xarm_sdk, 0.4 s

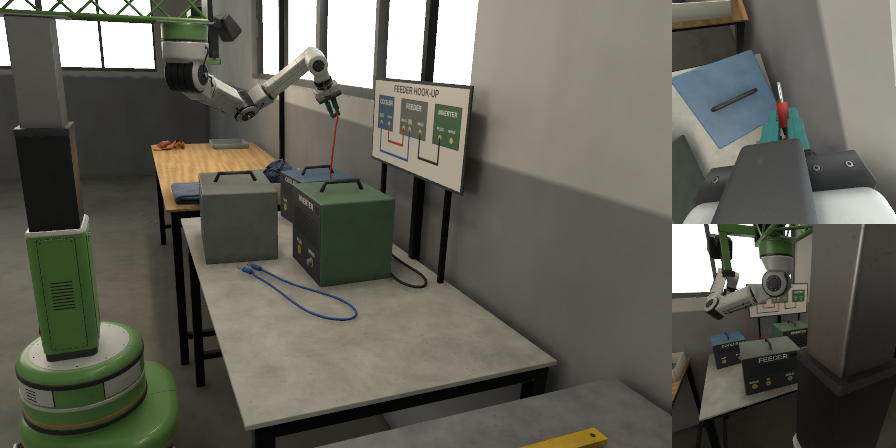R 911 201 454, 44 27 -86, 90 -13 42, 14. Base. Camera 162 -1810 655, 34 89 -29, 94 -35 3
arm.set_servo_cartesian([910.7, 200.7, 453.7, 153.6, -17.2, 90.3])
arm.set_gripper_position(131)
base.move(0.0, 0.0, 0.0)

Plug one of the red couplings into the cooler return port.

arm.set_servo_cartesian([910.1, 200.8, 454.4, 153.6, -17.2, 90.4])
arm.set_gripper_position(0)
base.move(-0.8, 13.6, 0.0)
